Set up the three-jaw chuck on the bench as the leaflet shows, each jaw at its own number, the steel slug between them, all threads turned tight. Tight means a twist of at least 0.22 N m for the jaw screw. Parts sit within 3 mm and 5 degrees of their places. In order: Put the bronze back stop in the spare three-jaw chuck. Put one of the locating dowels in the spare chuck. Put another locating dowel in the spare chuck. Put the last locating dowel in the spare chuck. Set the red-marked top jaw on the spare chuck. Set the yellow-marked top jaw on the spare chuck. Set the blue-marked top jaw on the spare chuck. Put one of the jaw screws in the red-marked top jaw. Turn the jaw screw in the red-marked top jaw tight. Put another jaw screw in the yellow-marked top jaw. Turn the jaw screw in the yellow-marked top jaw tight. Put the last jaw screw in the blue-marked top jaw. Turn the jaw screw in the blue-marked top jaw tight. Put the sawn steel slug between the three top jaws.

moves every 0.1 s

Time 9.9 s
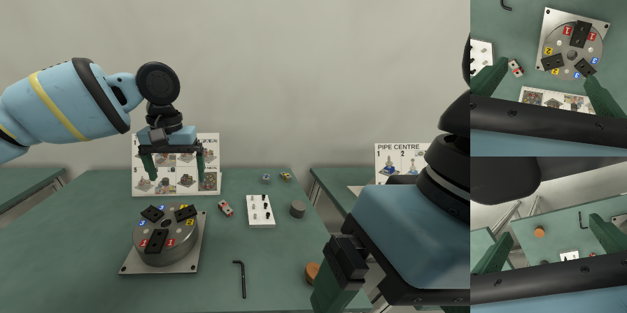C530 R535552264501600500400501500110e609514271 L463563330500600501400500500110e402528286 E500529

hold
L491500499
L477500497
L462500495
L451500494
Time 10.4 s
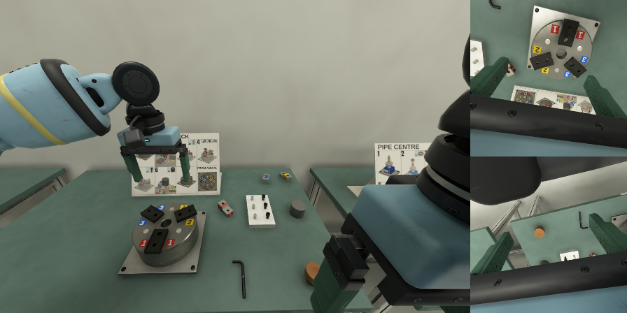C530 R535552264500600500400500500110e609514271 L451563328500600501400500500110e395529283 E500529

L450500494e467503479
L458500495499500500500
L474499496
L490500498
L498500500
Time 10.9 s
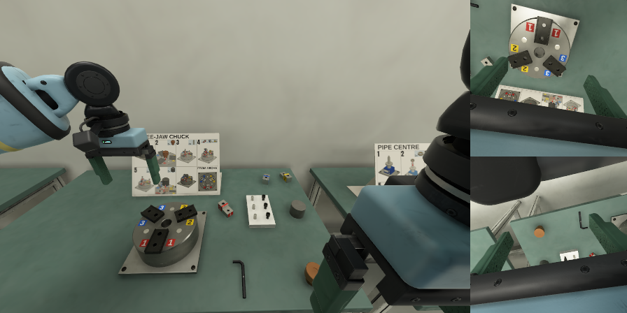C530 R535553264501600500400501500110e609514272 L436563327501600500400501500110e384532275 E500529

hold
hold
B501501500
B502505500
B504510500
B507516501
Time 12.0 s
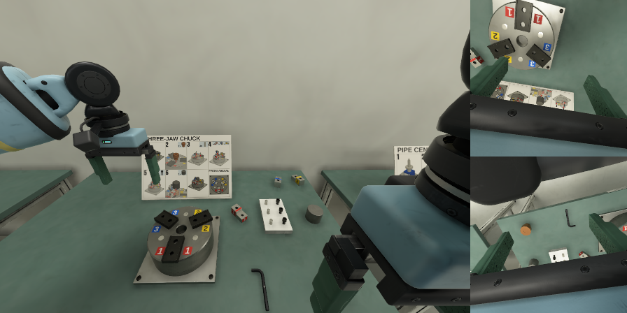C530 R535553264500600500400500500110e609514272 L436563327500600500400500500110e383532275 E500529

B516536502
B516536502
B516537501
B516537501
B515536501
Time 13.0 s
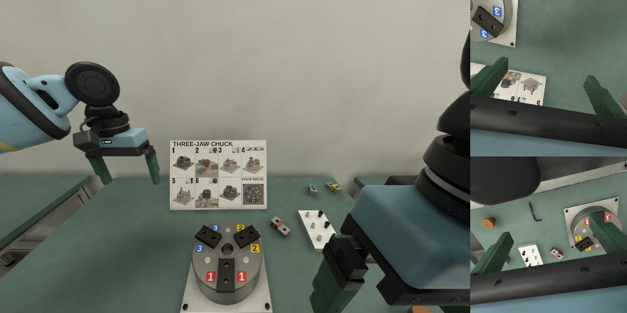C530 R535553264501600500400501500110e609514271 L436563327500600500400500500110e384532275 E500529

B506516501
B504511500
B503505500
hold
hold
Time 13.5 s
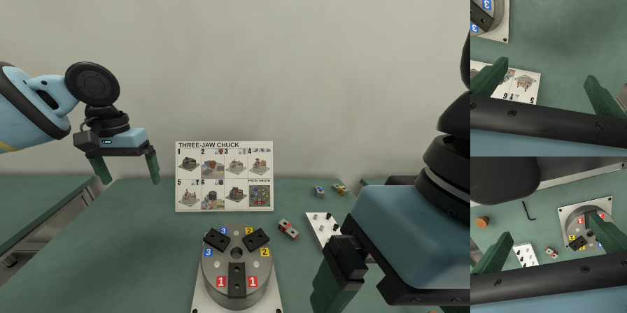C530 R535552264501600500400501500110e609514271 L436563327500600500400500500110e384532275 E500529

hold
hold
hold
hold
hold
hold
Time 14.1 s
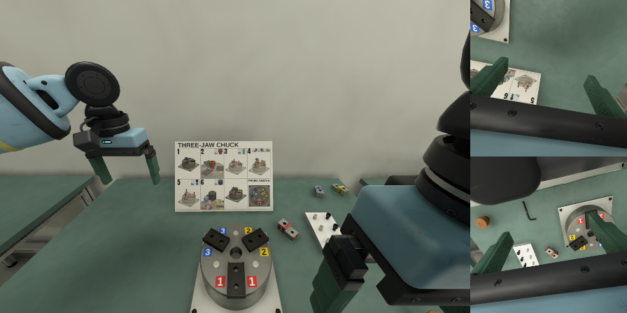C530 R535553264501600500400501500110e609514271 L436563327500600500400500500110e384532275 E500529

hold
E490507
E465524
E434544
E412558
E411559
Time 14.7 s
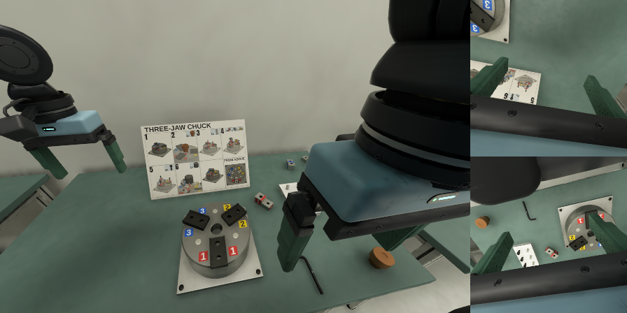C538 R526549271501600500402501478110e597511295 L416560311500600500402500478110e376528249 E488537

E433544
hold
hold
hold
hold
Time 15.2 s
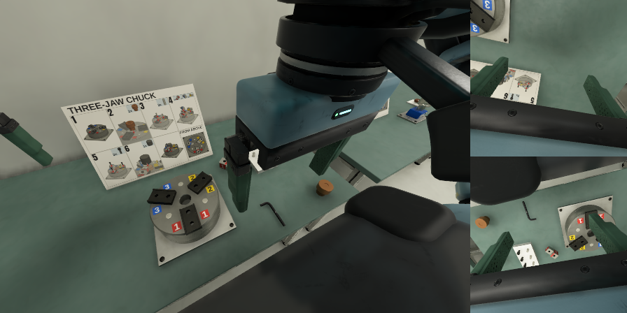C547 R515546277501600500410501456110e579508316 L399557291500600500410500456110e374525221 E474546

hold
hold
R502500502500500500460
R515500511500500500460
R530500522500500500464
R543501533e553527493
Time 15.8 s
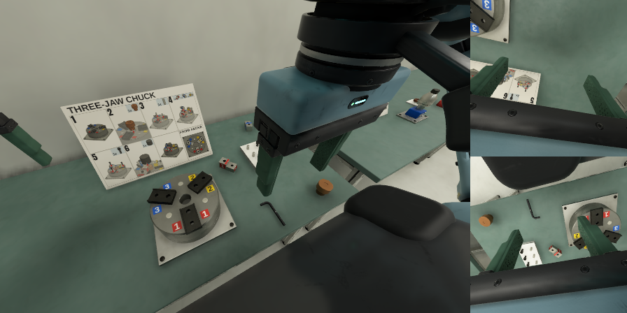C547 R519546280501600500410501456080e587512316 L399557291500600500410500456110e375525221 E474546

R550502539e560531486
R553505541e559534480
R553509541
R552516540
R551522539e547531465
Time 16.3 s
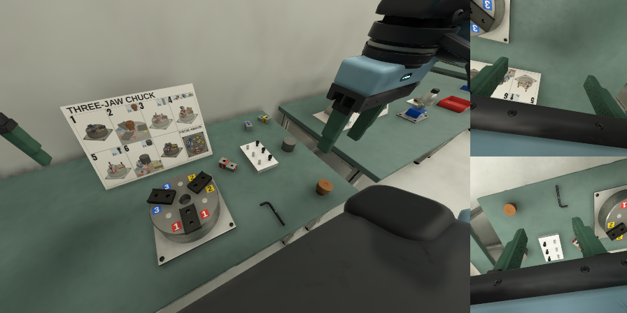C547 R549550303500600499410500456066e617531305 L399557291500600500410500456110e374525221 E474546

R549531537e542528462
R544538534
R539546530
R533553526
R526558520
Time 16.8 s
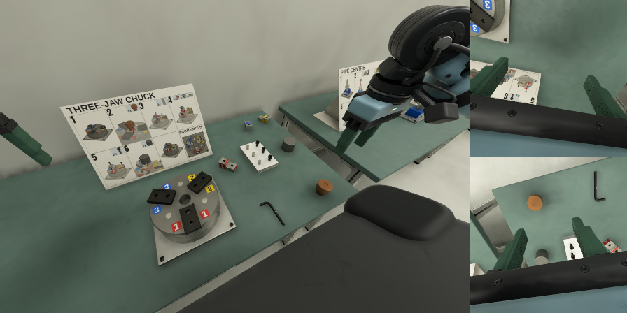C547 R571572320500600499410499457066e634544286 L399557291500600500410500456110e374525221 E474546

R521562516
R515565512502499500500
R510565508e507506488
R505558504e502505496
R502547502e500503501
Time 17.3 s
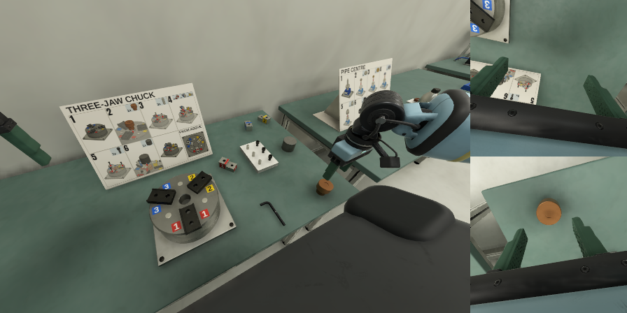C547 R578601325500600499410500456066e638547278 L399556290500600500410500456110e374525221 E474546

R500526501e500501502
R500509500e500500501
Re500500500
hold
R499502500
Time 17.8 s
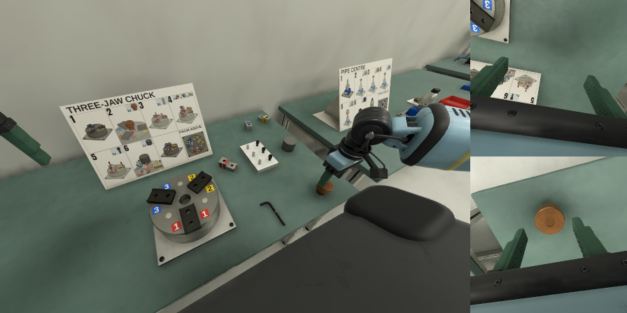C547 R579611325500600500410500456066e638548278 L399556290500600500410500456110e374525221 E474546

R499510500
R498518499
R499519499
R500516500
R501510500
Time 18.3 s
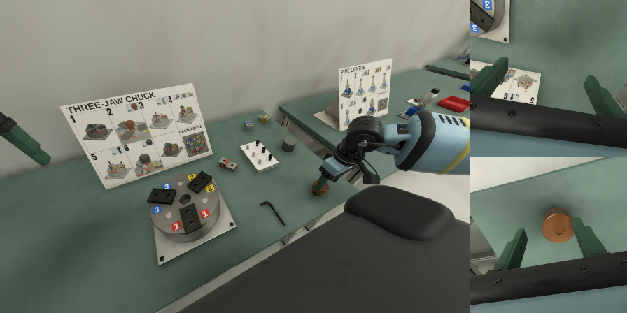C547 R578617325499600500410499456066e638548279 L399556291500600500410500456110e375525222 E474546

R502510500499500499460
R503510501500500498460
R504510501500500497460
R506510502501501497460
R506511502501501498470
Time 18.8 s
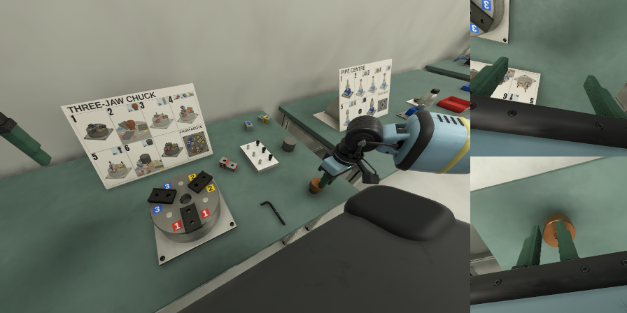C547 R577617325498600500410498456016e638548280 L399556291500600500410500456110e375525222 E474546

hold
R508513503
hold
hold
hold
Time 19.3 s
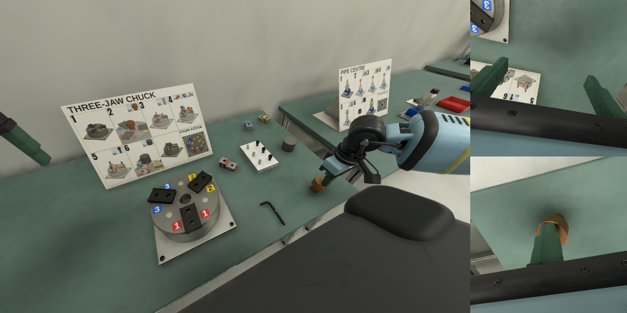C547 R577616326497600501410498456000e638548279 L399556291500600500410500456110e375525222 E474546

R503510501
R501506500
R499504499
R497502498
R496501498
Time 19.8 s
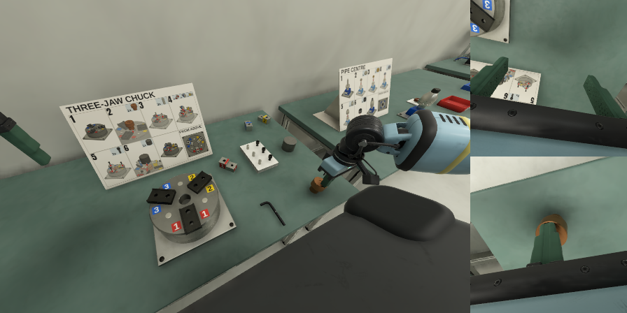C547 R576616324499600500410499456000e638548279 L399556290500600500410500456110e374525221 E474546

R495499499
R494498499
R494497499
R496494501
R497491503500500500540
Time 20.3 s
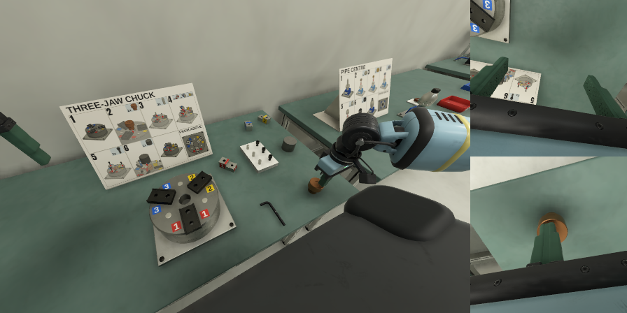C547 R573614324500600500410500456000e636548282 L399556290500600500410500456110e374525221 E474546

R498491505500500500540
R497492506500500500540
R497494506500500500540
R498497504500500500540
R499499502
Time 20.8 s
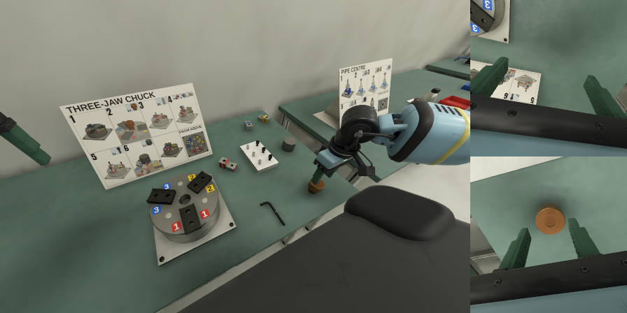C547 R572611326500600500410500456055e635548284 L399556290500600500410500456110e374525221 E474546

R500500501
hold
hold
R499511499
R498521499
R498521499499500499500
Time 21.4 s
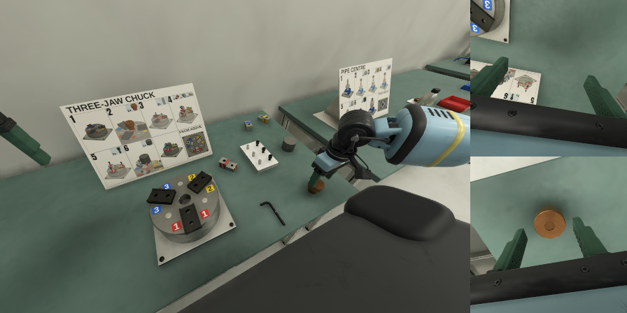C547 R571615327500600500410500456066e635548285 L399556290500600500410500456110e374525221 E474546

R499516500
R499509500
hold
hold
R501500500501500500460
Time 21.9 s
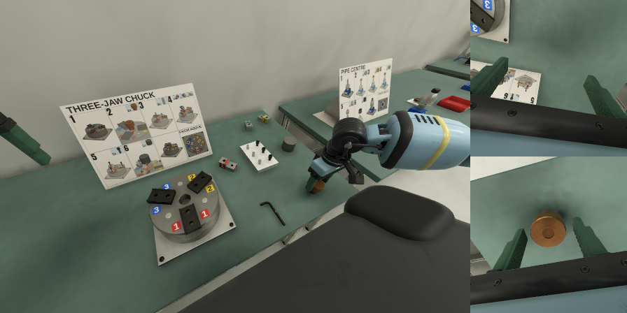C547 R571619327500600499410500456066e634549286 L399556290500600500410500456110e374525221 E474546

R501500500500500500460
R500500500500500500460
R500500500500500500460
R500500500500500500490
R500500500500500500490
R500500500500500500490
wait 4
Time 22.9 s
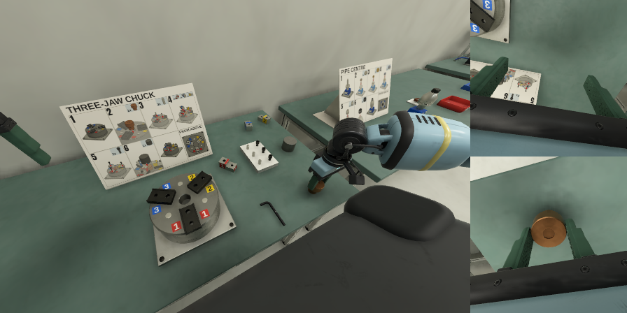C547 R571619327501600500410501456047e634548286 L399556290500600500410500456110e374525221 E474546

R497483500
R493466499
R482455498
R470454495
R459460493500500501500
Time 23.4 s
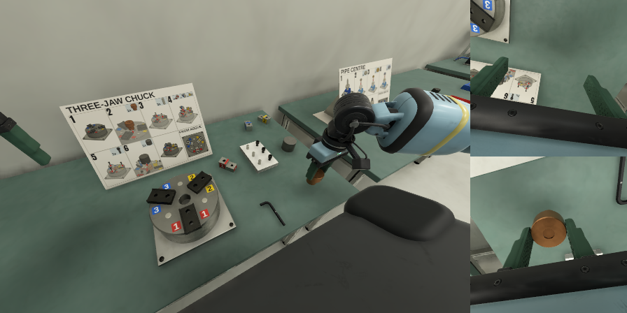C547 R562601325501600500410501456047e632547290 L399556290500600500410500456110e374525221 E474546

R452469492
R448476491e465494541
R446480490e458493542
R445484490e454493540
R445488490e452492536
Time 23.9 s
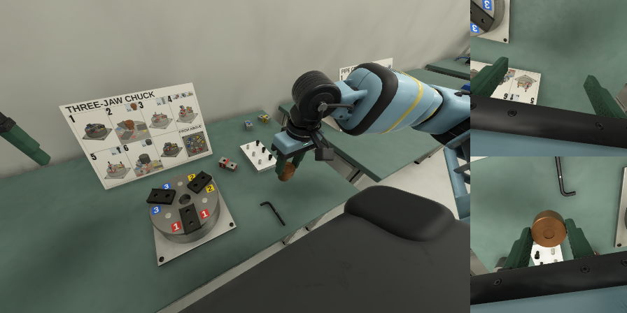C547 R534590320500600500410500456047e612544311 L399556290500600500410500456110e374524221 E474546

R445489490e448491532
R444492489e446491528
R444494489
R444494490
R444495490
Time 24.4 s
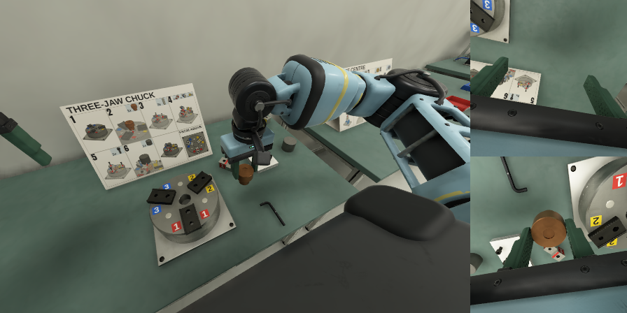C547 R504588315500600500410500456047e582541325 L399556291500600500410500456110e374525221 E474546

R445496490e442495509
R445497490e444495505
R444498490e442495500
R444500489e443498496
R446501490e446497492
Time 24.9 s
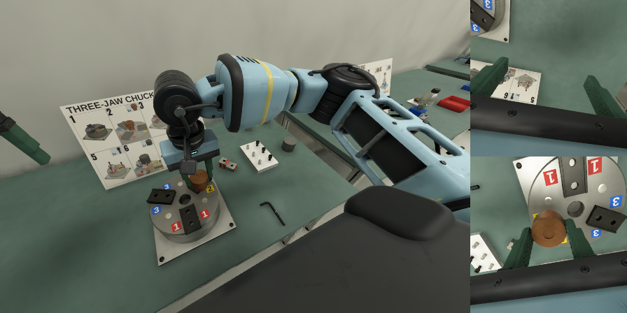C547 R474587309500600499410500456047e551539327 L399556291500600500410500456110e374524221 E474546

R457511492
R469516496
R485513498
hold
hold
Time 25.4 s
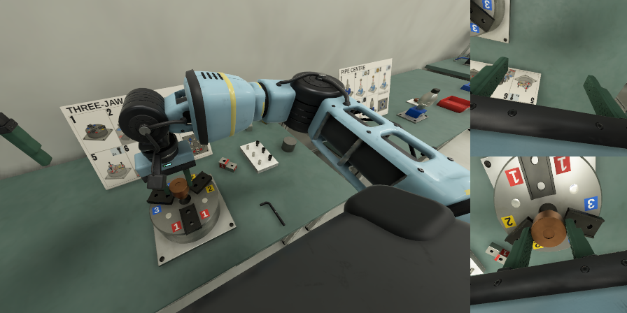C547 R462593307500600500410500456047e537542324 L399557291500600500410500456110e374525221 E474546

hold
R501507499501500500500
R502515498
R502516499
R501511499
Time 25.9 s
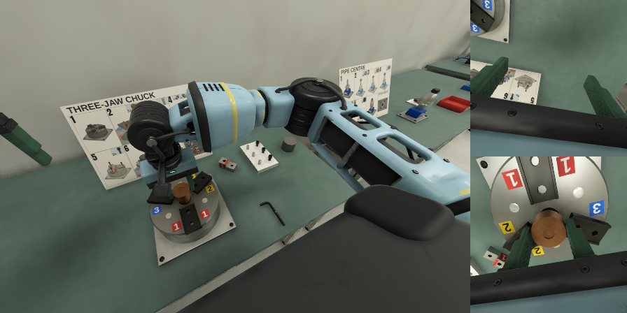C547 R463599307500600500410500456047e538544324 L399557291500600500410500456110e374525221 E474546

R500510499
R500511500
R500511500
R501510500
R501506500
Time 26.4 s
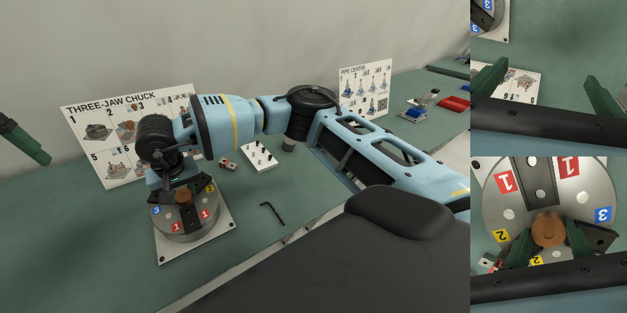C547 R463605306500600500410500456047e538548325 L399557291500600500410500456110e374525221 E474546

hold
hold
R501501500500500500510
hold
hold
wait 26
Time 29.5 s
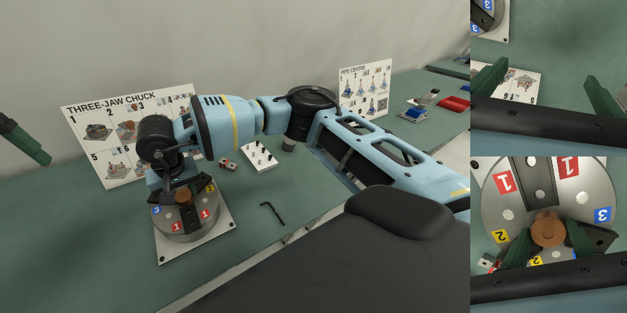C547 R463605307499600500410499456051e538548325 L399557291500600500410500456110e374525221 E474546

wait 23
R507486505
R515474512500501499500
R534469527
R503500499501500500500 B500500500
R485524480498499501494
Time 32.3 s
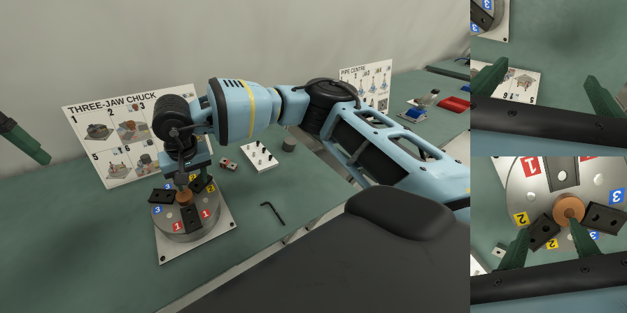C547 R470598313498600500409498457057e543547326 L399556291501600500410501456110e375525222 E474546

hold
L494503500
hold
R500507500501500499507
R499502500
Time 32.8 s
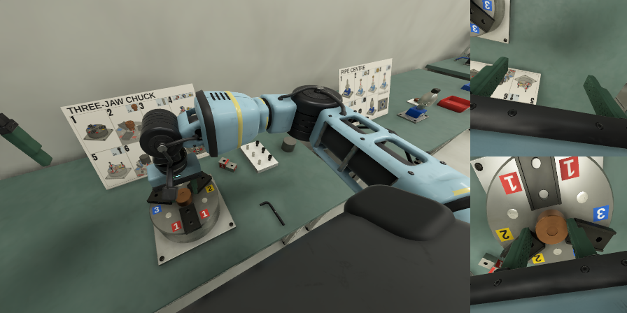C547 R464602307497600498410496456054e539548325 L399557291500600500410500456110e374525221 E474546

R499496500
R508490508
R520486517
R535490528500500499500
R545496537
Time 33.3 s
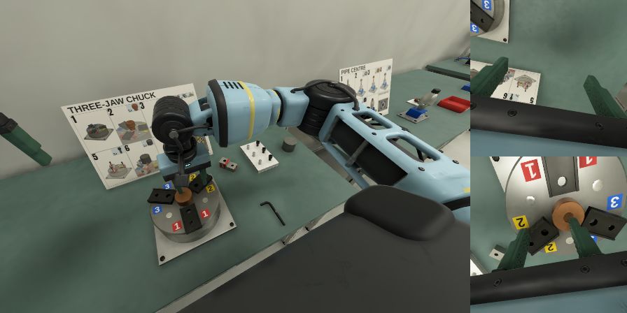C547 R472598313498600499410498456057e548546327 L399557291500600500410500456110e374525221 E474546

R550499541501500499500e552496504
R550501541501500499471
R550502541
R550504541500500499500
R550507541501500499500
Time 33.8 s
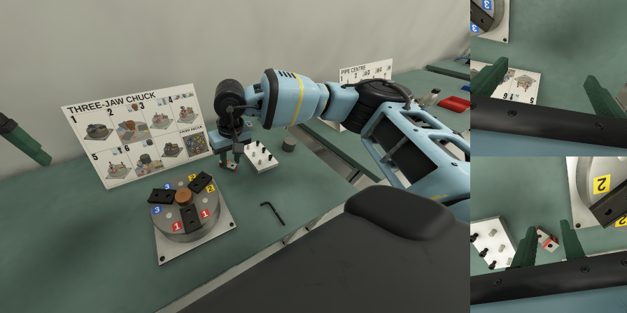C547 R499599335499600499410499455028e575546327 L399557291500600500410500456110e374525221 E474546

R549510541501500498500
R548516539
R546522537e528505491
R535529528501500499500
R522531518
